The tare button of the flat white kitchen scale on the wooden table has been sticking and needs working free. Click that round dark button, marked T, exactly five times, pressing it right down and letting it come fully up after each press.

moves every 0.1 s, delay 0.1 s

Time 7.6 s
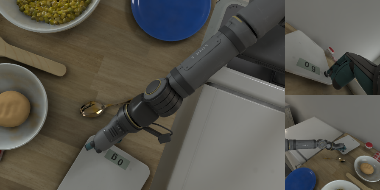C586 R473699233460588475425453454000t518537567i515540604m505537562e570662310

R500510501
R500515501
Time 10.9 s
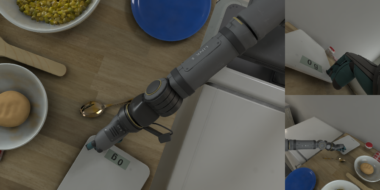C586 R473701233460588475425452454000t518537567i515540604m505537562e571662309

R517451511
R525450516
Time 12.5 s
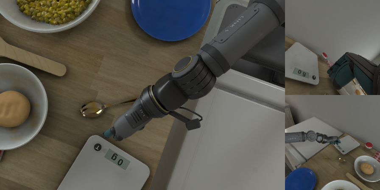C586 R485679241459588475425452454000t518537567i515539604m505537562e582650319

done
